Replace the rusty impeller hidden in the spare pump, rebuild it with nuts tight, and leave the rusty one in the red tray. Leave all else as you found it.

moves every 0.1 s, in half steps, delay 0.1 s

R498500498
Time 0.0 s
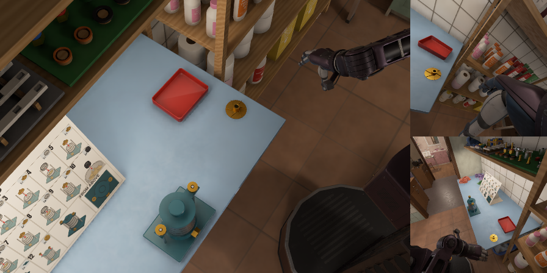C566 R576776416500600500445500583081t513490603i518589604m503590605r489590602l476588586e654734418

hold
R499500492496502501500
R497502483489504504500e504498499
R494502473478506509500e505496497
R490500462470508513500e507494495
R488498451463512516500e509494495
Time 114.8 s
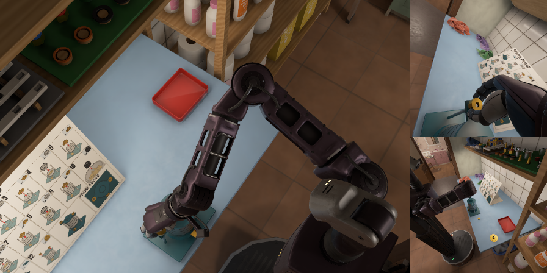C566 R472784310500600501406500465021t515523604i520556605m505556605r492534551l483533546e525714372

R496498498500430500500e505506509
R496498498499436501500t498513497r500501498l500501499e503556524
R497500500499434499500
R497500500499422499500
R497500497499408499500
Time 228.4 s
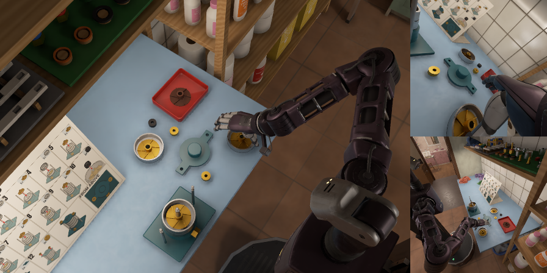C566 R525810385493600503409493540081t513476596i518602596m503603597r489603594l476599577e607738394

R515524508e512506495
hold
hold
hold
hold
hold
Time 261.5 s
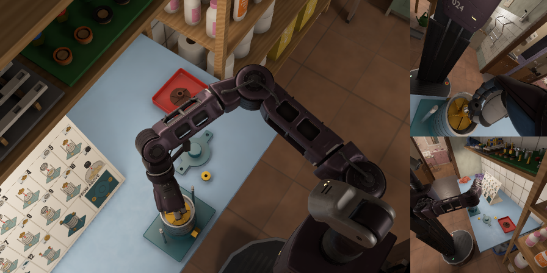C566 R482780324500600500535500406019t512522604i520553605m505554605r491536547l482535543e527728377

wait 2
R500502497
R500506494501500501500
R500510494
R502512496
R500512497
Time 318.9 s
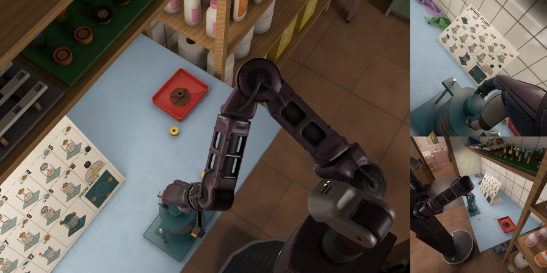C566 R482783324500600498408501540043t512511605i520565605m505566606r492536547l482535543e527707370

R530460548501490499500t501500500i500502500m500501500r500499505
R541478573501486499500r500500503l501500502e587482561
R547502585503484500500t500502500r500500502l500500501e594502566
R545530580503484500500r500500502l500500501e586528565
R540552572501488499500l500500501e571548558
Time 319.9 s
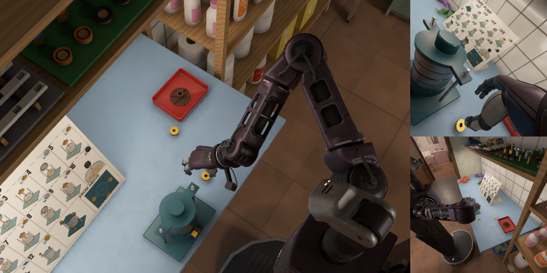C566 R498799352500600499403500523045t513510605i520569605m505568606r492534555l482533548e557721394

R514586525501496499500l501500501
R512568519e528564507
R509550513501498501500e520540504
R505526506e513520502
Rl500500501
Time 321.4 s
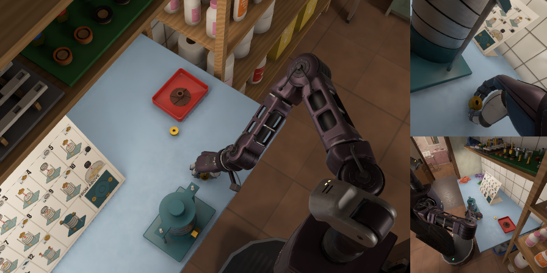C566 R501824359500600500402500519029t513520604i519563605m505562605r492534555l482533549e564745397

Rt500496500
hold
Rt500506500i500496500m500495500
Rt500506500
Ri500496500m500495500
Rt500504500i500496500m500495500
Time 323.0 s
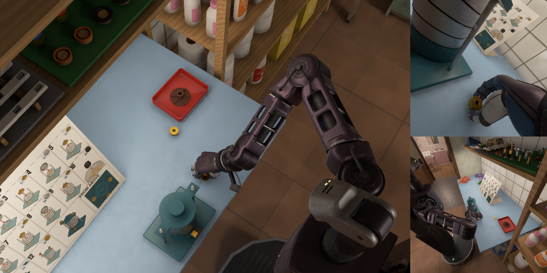C566 R501824359500600500402500519022t513523604i520558605m505556605r492534553l482533548e564746397

Rm500495499r500500498l500500498
hold
R499486499r500500498l500500498
R500464497
R499442496500492500500
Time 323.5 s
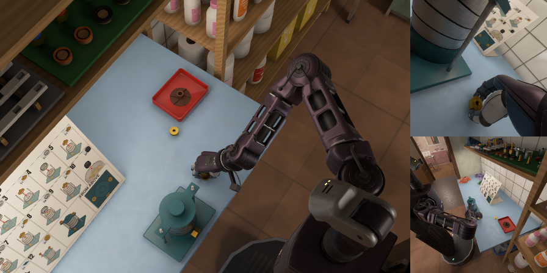C566 R501823359500600500402500519022t513522604i520558605m505556606r492534550l482533545e564745397

R498428491500478500500r500501499l500501499e521450508
R495424488500466500500t501509498m500495498
R495422486500460500500t501510498i500495499m500494498r500501499l500501499
R495422486501460499500t501511497r499501499e520440501
R494420484501460499500i499495499l500501499e521448500
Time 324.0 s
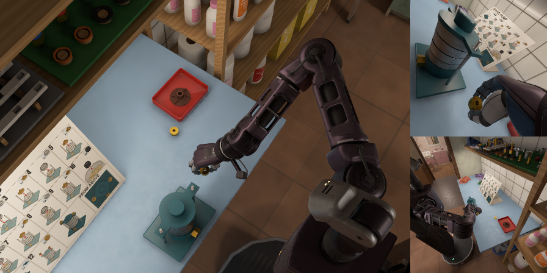C566 R500804357500600500400500495022t513523604i520558605m505556606r492535548l482534544e568732398

R494418484499460499500e517446495
R492410483499460499500r500501499e516444494
R492418483500460500500e510448491
R494438484500460500500
R495460488500460500500
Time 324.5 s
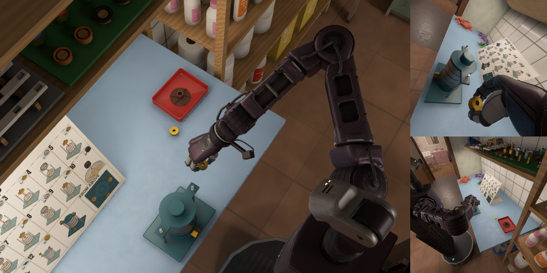C566 R499784353500600501408500460021t513523604i520558605m505556606r491536547l482535543e572718397

R496474490500460500500
R496484490499458499500
R496490490499458499500
R495492488500460500500
R495492486500460500500
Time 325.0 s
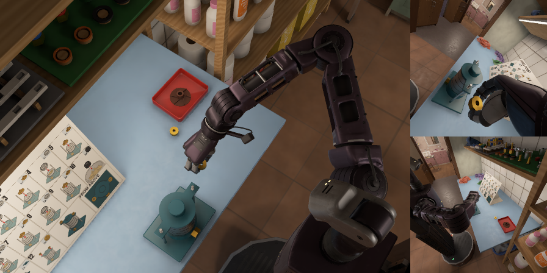C566 R497778351500600500428500431021t513523604i520558605m505556606r492536547l482535543e571717396

R494494481500458500500
R493496480500458500500
R493496480500460500500
R492498483500460500500e464508492
R494498484500460500500
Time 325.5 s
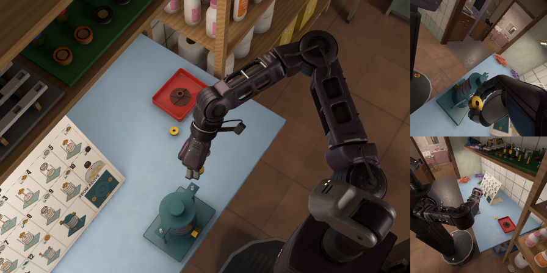C566 R496777347500600500457500410021t513523604i520558605m505556606r492536547l482535543e563722396

R495498486500460500500
R495498486500460500500
R495498486500460500500
R494498484500460500500e463498485
R495500483501460499500e460494482
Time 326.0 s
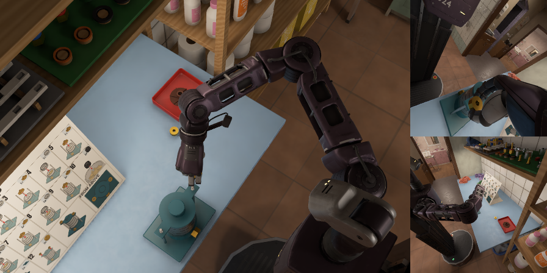C566 R494777344500600499492499400021t513523604i520558605m505556606r492536547l482535543e554725394

R494498484503460500500e463496482
R495498486501460501500e461500481
R495498486500460500500t500510498m500494497e463496480
R495500483501460499500e460482474
R495500483501460499500e460476471
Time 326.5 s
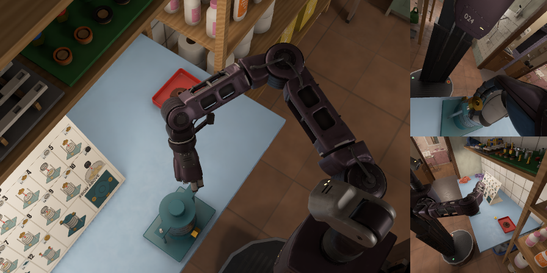C566 R493776341500600500528500404022t513523604i520558605m505556605r492536547l482535543e544724389

R495502486500462500500e463478471
R495506488500468500500e469484474
R498512491500476500500e477490480
R499512493500486500500e486494488
hold
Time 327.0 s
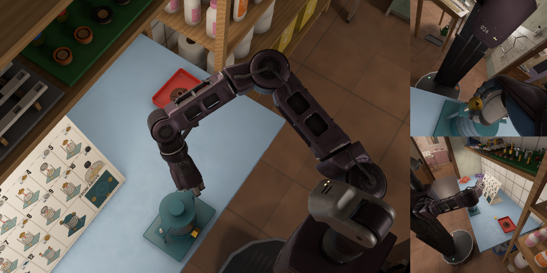C566 R492778338500600500553500415022t512522604i520557605m505556605r492536547l482535543e535719382

hold
hold
R500500497
R500504494
R500508494
R499510496
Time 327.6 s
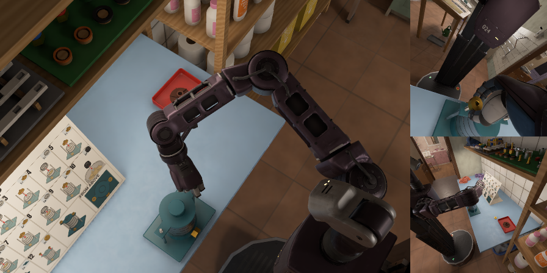C566 R492780338500600500554500416022t512522604i520557605m505556605r492536547l482535543e534719381

R500510497
R500508497
R502508496
R500508497
R500510497
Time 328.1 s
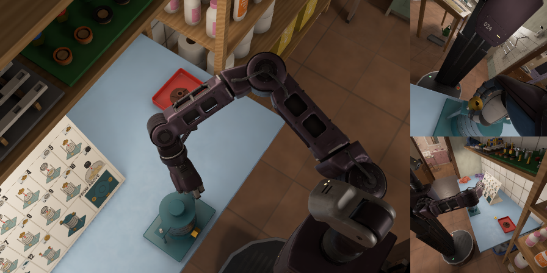C566 R491782338500600500554500416022t512522604i520557605m505556605r492536547l482535543e534721381

R500510497
R502510496
R500508497
R500506497
hold
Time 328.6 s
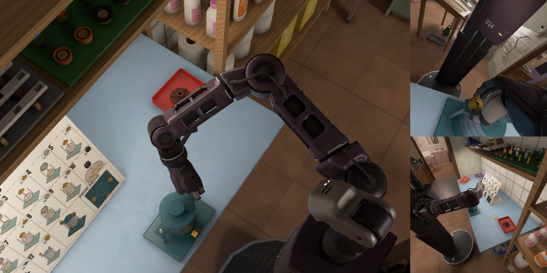C566 R491785338500600500554500416022t512522604i520557605m505556605r492536547l482535543e533723382

Rt500509498i500496499m500496499
Rt500508498i500497499m500497499
hold
R500500497500506500500m500497499
R501500499501538501500e526488517
R501502499501576501500
R501500499500596500500e562478536
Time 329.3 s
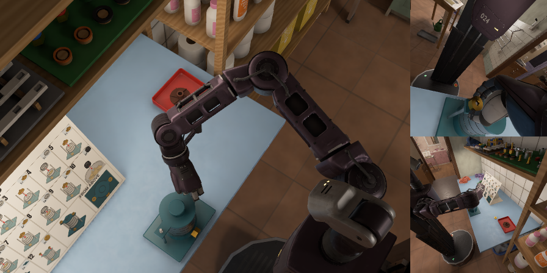C566 R491785338500600501539501408022t512523604i520558605m505556605r492536547l482535543e535722383

R501500499500600500500t501508498i499496499m500495499
R501500499500600500500t502510498e565472527
R500500497500600500500t503511497i499495499m500494498
R501502499499596501500e534434493
R499502496500588503500
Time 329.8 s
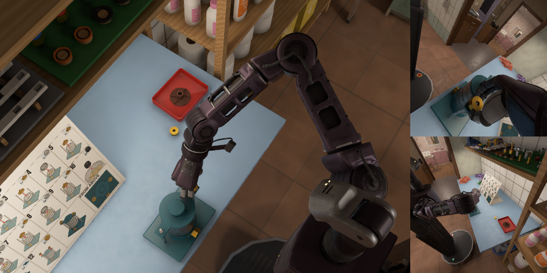C566 R492785338500600501453501412021t511523604i520557605m505556605r492536547l482535543e550714390

R499500499501570501500e474384426
R503500497499546499500e476420441
R503500494497528497500e499484490
R502502496499522499500t503510498m500496499e517534531
R499500499501524501500t505511498m500494499
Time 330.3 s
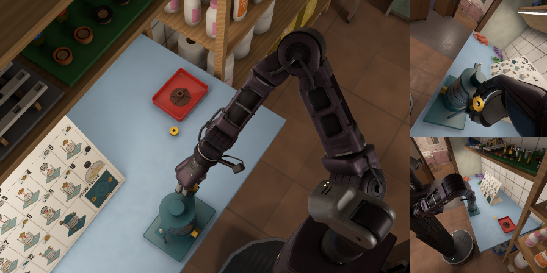C566 R492785338501600500419501442021t510523604i520557605m505556605r492536547l482535543e549695379

R499500499501526501500
R499500499500526500500m500494498
R500500497500524500500i499495499
R500500497500528500500
R500502497501552499500
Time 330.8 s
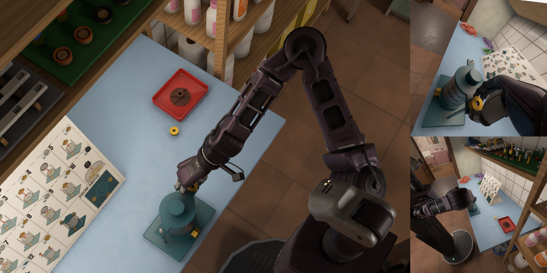C566 R492785338500600500408500460021t512523604i520557605m505556605r492536547l482535543e553706388

R500502497500576500500
R500500497501560501500
R500500497501530501500
hold
hold
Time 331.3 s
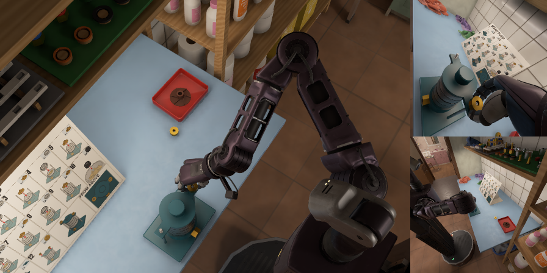C566 R492785338500600500400500500021t512523604i520557605m505556605r492536547l482535543e550713390

R499498496500498500500t503509498i499496499m500496499e500492497
R497496494500490500500t501503500i500498500m500498500
R497496494501458499500t500499500i500501500m500501500
R499498496501426499500t500497500i500503500m500503500
R500498497500432500500t500497500i500505500m500504500e516460491
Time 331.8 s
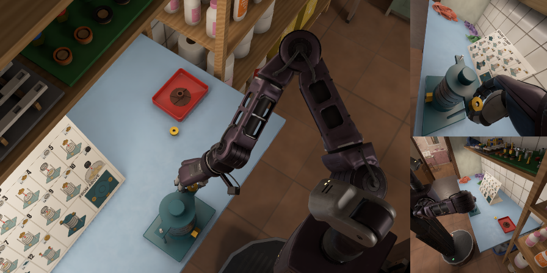C566 R492785338501600501402501480024t512521605i520558605m505557606r492536547l482535543e552711389

R499498499499456501500i500503500
R499498499500468500500t500498500i500501500m500502500r500500501l500500501
R500500497500470500500r500498503l500498502
R503500497499470499500t501499500r500498505l501498505e478448461
R499500499500472500500t501499500m500501500r500499503l500499503
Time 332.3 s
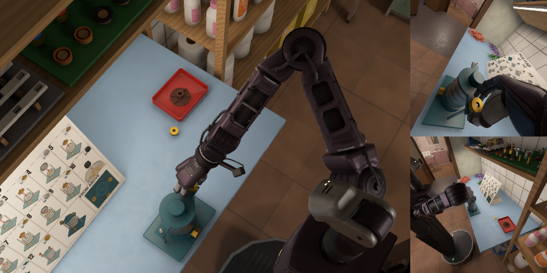C566 R492785337500600500417500444030t512518605i520561605m505561606r492535549l482534544e552701385

R496498498501470501500r500500502l500500502e510540526
R497500497501452501500r500500502l500500501e532620571
R501500501500434500500e525642566
R503500503499418499500l500500501
R500500497500408500500r500500502l500500501
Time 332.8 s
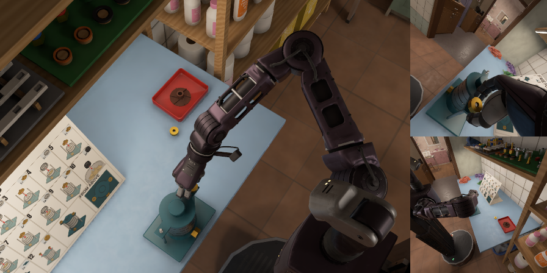C566 R492785338500600500447500415032t513517605i520561605m505562606r492534553l482533548e554715391

R499500493500402500500l500500501
R500500494500400500500l500500501e439530474
R501500499500400500500r500500501e433508464
R501500499501398499500l501500501e426478451
R500500497501420499500e439466453
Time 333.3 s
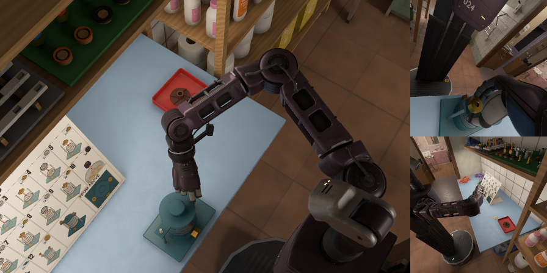C566 R492785338500600499530499405032t513517605i520561605m505562606r492534555l481533549e542728388

R499500496503460500500
R501500499503488500500
hold
hold
hold
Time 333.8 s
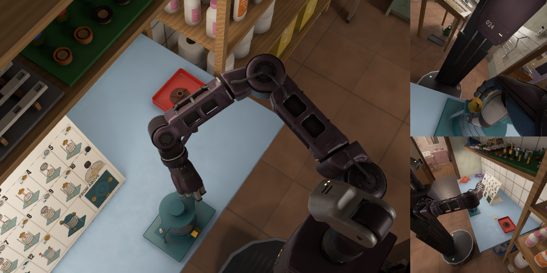C566 R492785338500600500555500416032t513517605i520561605m505562606r492534555l482533549e534724382

Re503506503
Re501518504
Rt500506500i500496501m500494500
R501500499
Rt500506500i500495500m500494500
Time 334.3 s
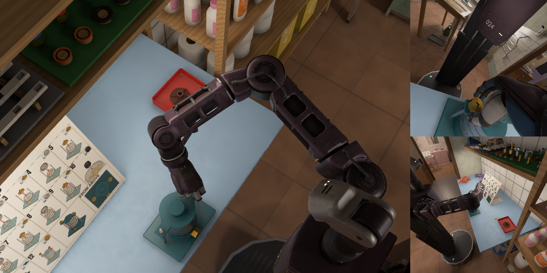C566 R492785338500600500554500416027t513520605i520559606m505559606r492534555l482533549e534726383

Rt500501500i500493500m500499500
R501500499i500493499
R501500499500504500500t500504499i500498499m500497499
R501500499500512500500t501510498i499497499m500494498r500500499l500500499
R501500499500542500500t501515496i499495498m500492497r500500497l500500498
R501500499501576501500t502513497m500493498
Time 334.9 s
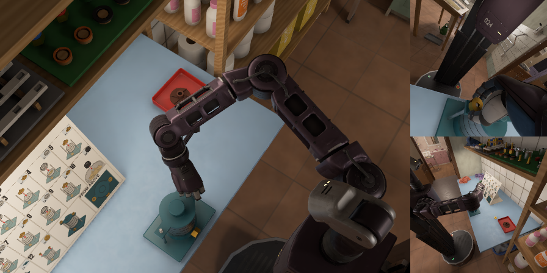C566 R492785338500600500548500412022t512522605i520555606m505556606r492534555l482533549e535726384

R501498499501594501500l500500498
R501498499500600500500t503513496i499494498m500492497r500500498l501500498e566472532
R500500497499600501500t503514496i498493498r500500498
R500500497499598501500r500500498l500500498e548440508
R500498497499590501500r500500498
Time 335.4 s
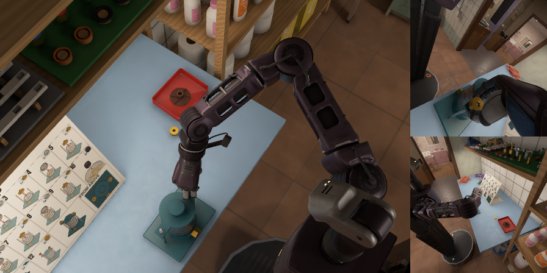C566 R492785338500600501468501405020t513523604i520556605m505556606r492534551l483533546e550721391

R499500499501580501500
R497500500501570501500r500500498l500501498
R503498497500550500500e471390426
R504498496497534497500e503484492
R501500499499528499500t500513496r500501499l500501499
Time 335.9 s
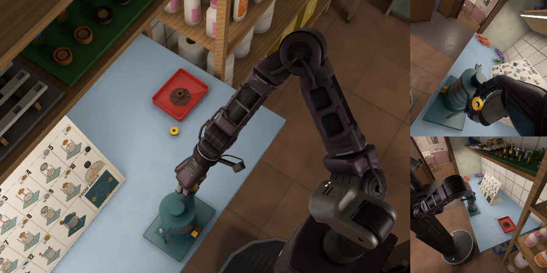C566 R492785338500600501421501439021t513523604i520556605m505556605r492534549l482534543e549696380

R501498501499530501500e530568551
R500498500501530501500
R500498500501528501500
R500500500501534499500t503513497r499501499
R500500500501560499500
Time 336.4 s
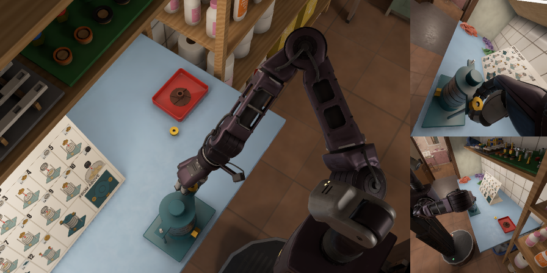C566 R492785338500600500408500460021t512523604i520556605m505557606r492535548l482535543e554708389

R500498500500578500500
R500498500500556503500
R499498499501524501500
Rt500513496r500501500
hold
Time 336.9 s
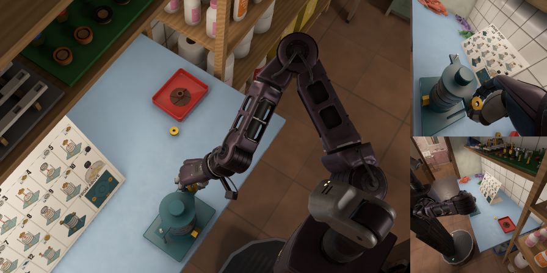C566 R492785338500600500400500500021t514523605i520556605m505556605r491536547l482535543e551715390

hold
R500498500500498500500t500506499i500496499m500497499
R500498500500496500500t501500500i500501500m500501500r500499500
R500498497500472500500t500498500i500503500m500503500
R500500497501436499500t500496500i499504500m500504500e525470501
R501500499500424500500t499496500i500504500m500504500
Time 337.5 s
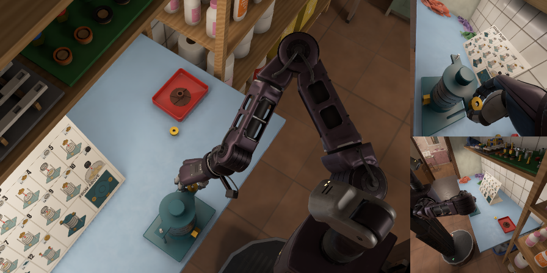C566 R492785338500600500400500492024t515521605i520558606m505558606r491535547l482535543e552714390

R500498497499436501500i500503500
R499498496499450499500r500500501l500500501
R500498497501456499500r500500503l500499503e483450469
R497498500501458501500t499500500r500499503l500499502e497500500
R497500497500448500500r500499506l501498504e514574539
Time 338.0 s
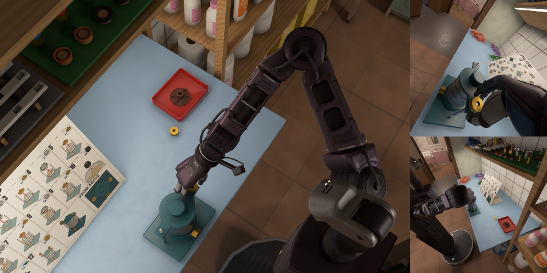C566 R492785338501600501419501442032t514517605i520562605m505562606r491535548l481535544e552702386

R501502499499438499500i500499500r500499504l500499502e514618549
R503500500499428499500r500500504
R501500499500418500500l500500501
R500498494500406500500
R500500494500400500500r500500501l501500501e443536479
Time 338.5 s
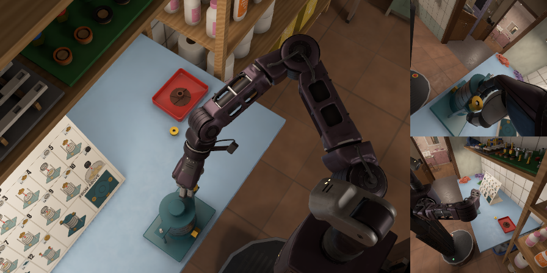C566 R492785338500600501462501407031t513517605i520561605m505562606r491534554l481533547e553723393

R500500497500398500500l501500501e432514467
R500500497500398500500l500500501e426496456
R500500497500408500500l500500501e432470451
R500500497501444499500l500500501
R500498497503478500500
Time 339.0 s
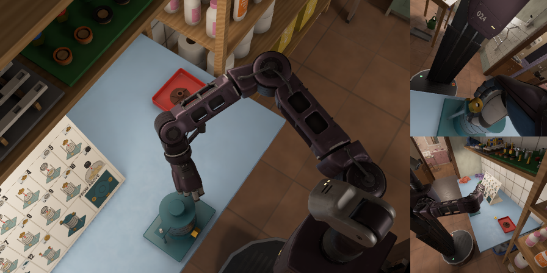C566 R492785338500600499546499411031t513517605i520561605m505562606r491534555l482533549e536726384

R501500499
Rl500500501
hold
Re500488497
Re495476491
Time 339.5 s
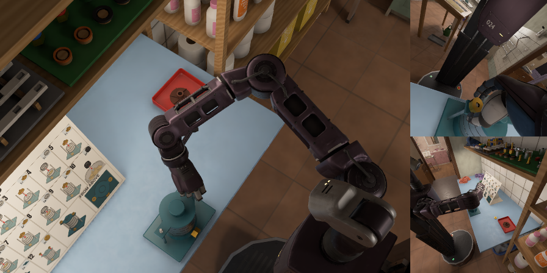C566 R492785338500600500555500416031t513517605i520561605m505562606r491534555l482533550e534725382

Rt500502500i500498500m500498500e496470490
Rt500506500i500494500m500494500
hold
Rt500506500i500494500m500494500
R500500497500502500500t500501499i500498499m500498499
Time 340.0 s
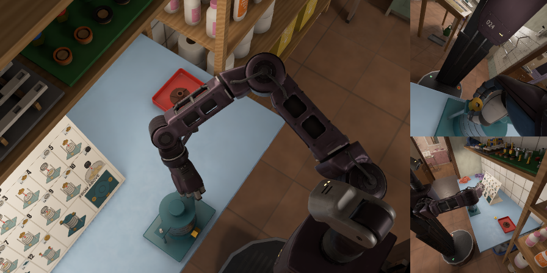C566 R492785338500600500555500416024t513521605i520557606m505558606r491534555l482533550e533720381

Rt500506498i499497499m500496498
R499500499500504500500t500512496i499495498m500494497r500500497l501500498
R499500499500528500500t501515496i499493498m500493497e518488511
R500500497501566501500
R501498499501590501500t501513497r500500498l501500498e563500543
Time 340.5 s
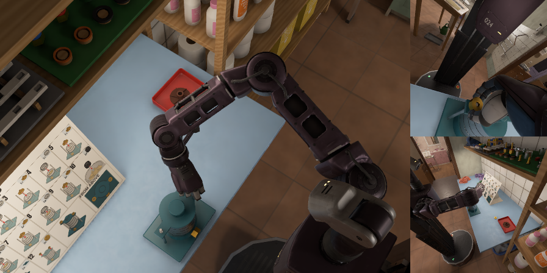C566 R492785338500600500548500412021t513523604i520556605m505557605r491534553l482533549e535719382

R501498499500598500500r500500498e574506546
R499500499500598500500m500493498r500500498l500500498
R499500499500598500500
R499500499500598503500t502512497r500500498l500500498
R499500496500592503500
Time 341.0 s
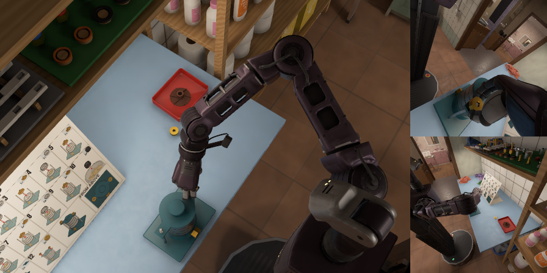C566 R492785338501600501466501406021t512523604i521556605m505557605r492534551l482533546e550715390

R499500499501578501500e478374425
R499498501500550500500r500501498l500501498e477412435
R502500496497528497500e494470478
R503500497497518497500
R500500500500518500500t503513496r500501499l500501499e527550545
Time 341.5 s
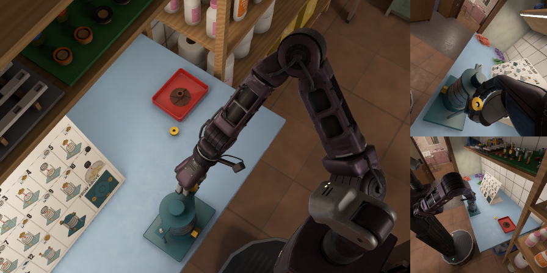C566 R492785338500600501421501439021t512522604i520555605m505557605r492535548l482534543e548694379

R500500500501520501500
R500498500501520501500
R499500499500518500500e513538526
R499500499500516500500
R499500499500518500500
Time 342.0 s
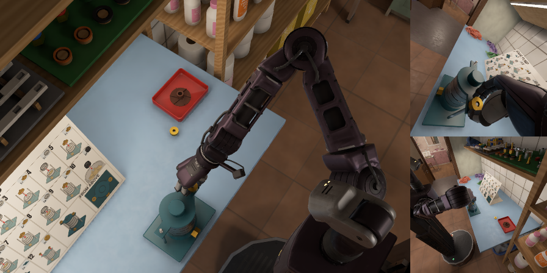C566 R492785338500600500412500452021t513523604i521556605m505557605r492535547l482535543e553705387

R499500499501518501500
R499498499501522501500
R500500497500546500500
R499500499500572500500
R499498499500560500500e475522496
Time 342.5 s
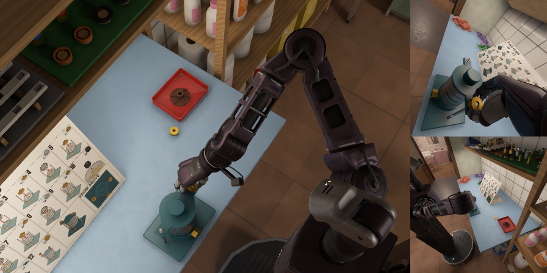C566 R492785338500600500404500473021t514523604i521556605m505557605r492535547l482535543e554712390

hold
R499498499500506500500
hold
hold
R500498497500498500500t500507499i499496499m500496499
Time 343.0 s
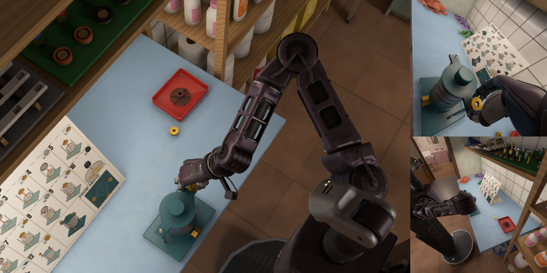C566 R492785338500600500400500500021t514523604i521556605m505556605r492535547l482535543e551715390

R500498497500488500500t500501500i500499500m500499500
R500500497501456499500t500498500i500502500m500502500e520484504
R501500499501426499500t500496500i500504500m500504500
R500498497500428500500i500504500m500504500e513452488
R500498497499444501500
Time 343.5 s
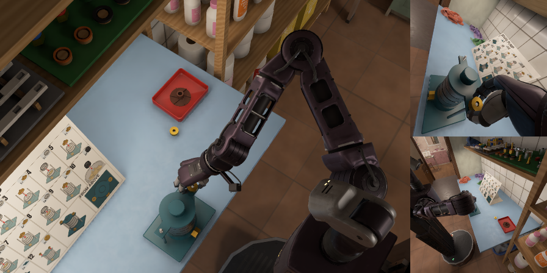C566 R492785338501600501404501473026t514520604i521558605m505558606r492535547l482535543e554712390

R500500497500454500500m500502500r500500501l500500501
R499500499500458500500t499499500r500498503e486462475
R496498498501456501500i499501500r500499505l500499503e500522508
R497500497500446500500l501498505e517592546
R503500500499434499500t499500500r500500502e516618548
